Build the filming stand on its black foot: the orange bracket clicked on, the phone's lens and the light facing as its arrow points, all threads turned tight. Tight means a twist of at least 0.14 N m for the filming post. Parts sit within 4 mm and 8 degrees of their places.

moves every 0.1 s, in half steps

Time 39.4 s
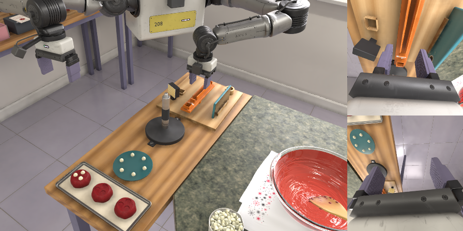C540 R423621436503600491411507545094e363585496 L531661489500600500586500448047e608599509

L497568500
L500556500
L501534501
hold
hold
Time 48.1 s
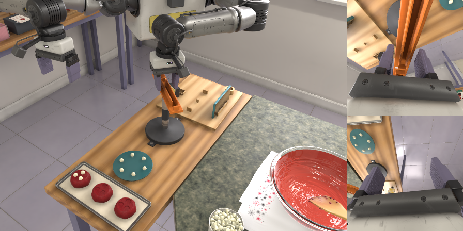C540 R423621436503600491411507545094e363585496 L499633447500600499404500471044e568591493

L521446510493508499500
L541458522486516497500
L559476532482522496500
L568490537479526496500
L569504539477528497500e592492533
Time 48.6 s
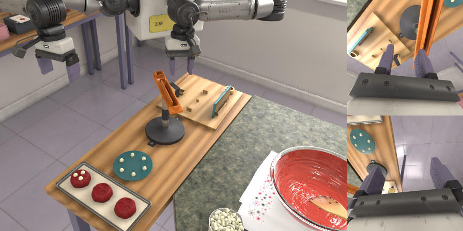C540 R423621436503600491411507545094e363584496 L512625454502599483401500489044e582584497

L568512537476528498500e592496539
L565520537477528500500
L563526536476528501500
L561530533476528501500
L558534533477528503500
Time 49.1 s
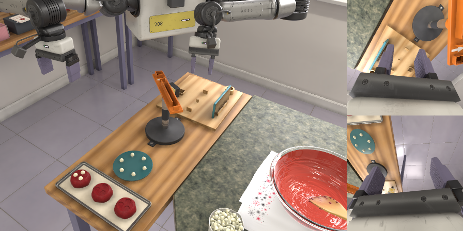C540 R423621436503600491411507545094e363585496 L529632464495592462401500515044e606587509

L558540533477526505500
L558542533477526505500
L555544533477528505500
L555544533477528508500
L553544534479528510500
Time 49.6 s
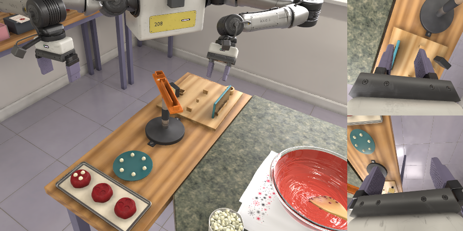C540 R423621436503600491411507545094e363585496 L544643472477582447408500539044e627599528

L553544534479526510500
L541548527483520508500
L528550517490514507500
L513532507
L504512501499502501500
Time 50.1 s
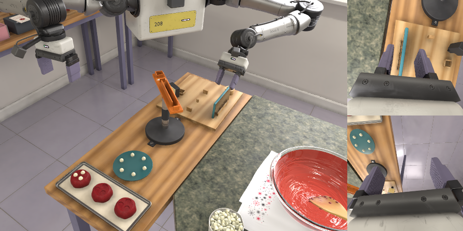C540 R423621436503600491411507545094e363585496 L552653478465574443414500552044e638609546

hold
hold
L494526491
L490554484
L492564489
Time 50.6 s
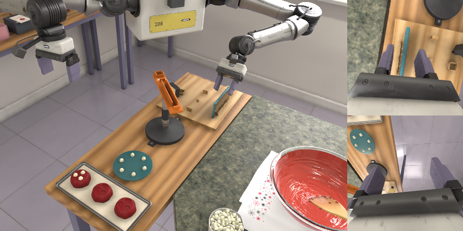C540 R423621436503600491411507545094e363585496 L551660476465574443414499552044e637613545

L496554496
L500532500
hold
hold
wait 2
L500500500500500500460
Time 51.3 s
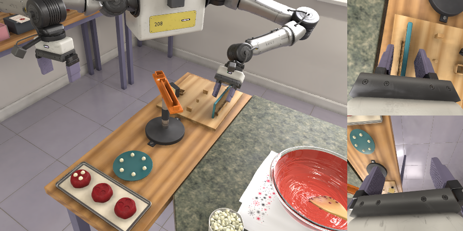C540 R423621436503600491411507545094e363585496 L551666476465574443414500552044e635618544

L500500500500500500460
L500500500500500500460
L500500500500500500460
L500500500500500500467
hold
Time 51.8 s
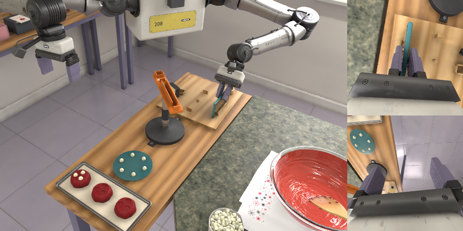C540 R423621436503600491411507545094e363585496 L551666476465574443414500552010e635618544

hold
hold
L500496500
L499478499
L494454494500496500500
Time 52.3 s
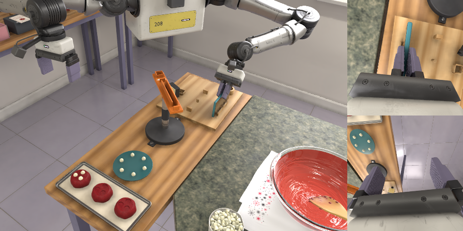C540 R423621436503600491411507545094e363585496 L550663475465574443414500551009e636617544

L478432480500486500500
L461418466500478500500
L449412457500472500500
L451412456499470499500
L452414457499470499500
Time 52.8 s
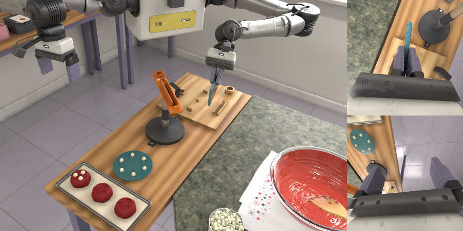C540 R423621436503600491411507545094e363585496 L540641466479574436405500531009e627608528

L451414459500470500500
L449416457500470500500
L448416456500470500500
L445420453500470500500
L441428451500470500500
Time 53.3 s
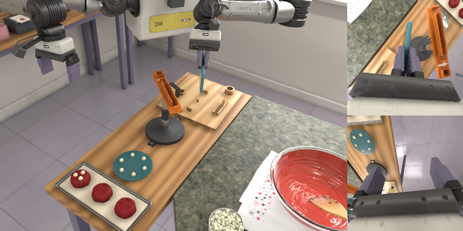C540 R423621436503600491411507545094e363585496 L526620454498575433400500503009e608593509

L434440447499468501500
L428454441499468501500
L423474439499468499500
L423492439499470499500
L438514451499478499500
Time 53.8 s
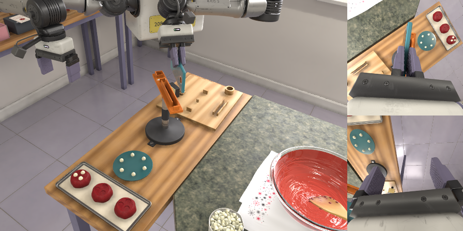C540 R423621436503600491411507545094e363585496 L508612440515574435403500477009e579584496

L459526467500486500500
L483524483
L497510494499498501500
hold
hold
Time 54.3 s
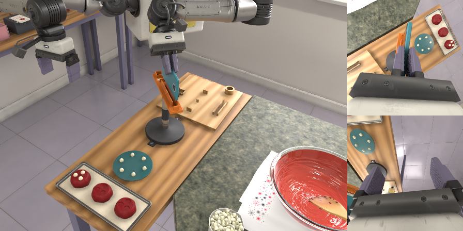C540 R423621436503600491411507545094e363585496 L503616436520574436404500470009e571586494

L499508501
L499518501499500499500
L499522501
L500524503
L500524500
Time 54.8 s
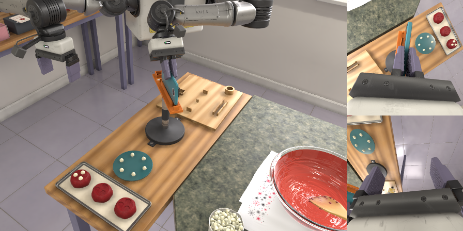C540 R423621436503600491411507545094e363585496 L503621436520573435404500471009e571589494

L500522500
L500514500
hold
hold
L500500500500500500540
L500500500500500500540
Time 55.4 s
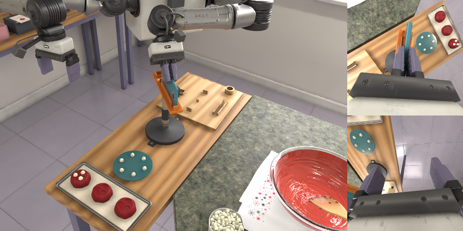C540 R423621436503600491411507545094e363585496 L503623436520574436404500470009e571590493

L500500500500500500540
L500500500500500500540
L500500500500500500532
hold
hold
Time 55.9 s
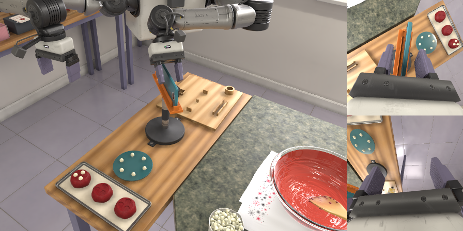C540 R423621436503600491411507545094e363585496 L503623436520574436404500470050e571590493

hold
L500496500
L500472500
L500444503
L501426516500498500500
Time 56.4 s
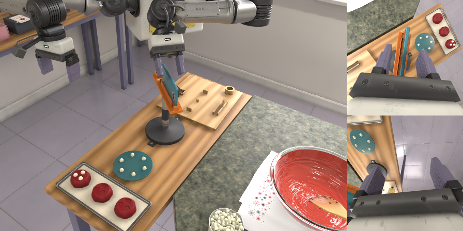C540 R423621436503600491411507545094e363585496 L503616437520574436405500470050e571587494

L504422533503494500500
L507430561504490501500e508452511
L508450585504488501500e514432520
L508492596504486501500e514422526
L508534596507486501500e510432524
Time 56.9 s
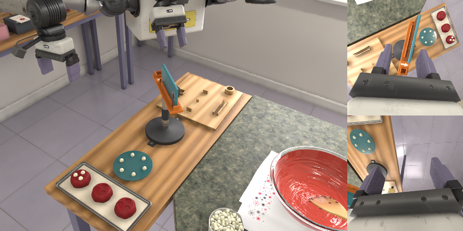C540 R423621436503600491411507545094e363585496 L504605456525576440408500461050e573572498

L509568589508486503500e504468513
L508584579508486503500e497486506
L507592572506486503500e490506496
L508592568506486503500e487526487
L507596567506486503500
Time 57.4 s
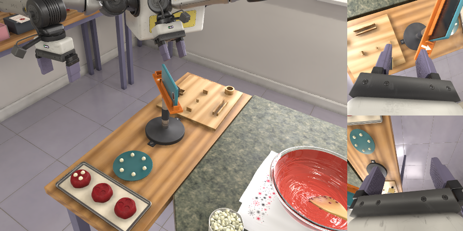C540 R423621436503600491411507545094e363584496 L506627476530580447413500450050e572569499

L505596565506486503500
L505594565506488503500
L505592562506488503500
L504584550506490503500
L503570531504494501500
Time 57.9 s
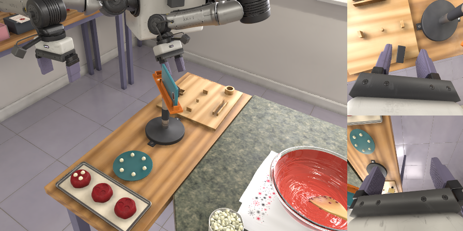C540 R423621436503600491411507545094e363584496 L508651491533583454419500441050e568584494

L500540514
L500514506
hold
L501500499
hold
hold
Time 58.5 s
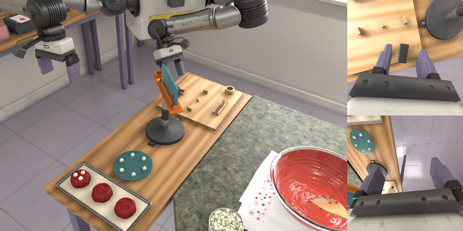C540 R423621436503600491411507545094e363584496 L508654492533583454419500441050e566587493

L504528493
L509554489
L507564490
L501554496
L500532500
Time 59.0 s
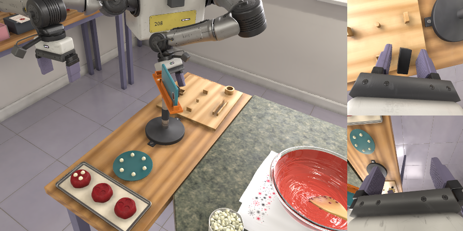C540 R423621436503600491411507545094e363584496 L509667490533583455419500441050e566594492

hold
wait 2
L500500500500500500460
L500500500500500500460
L500500500500500500460
hold
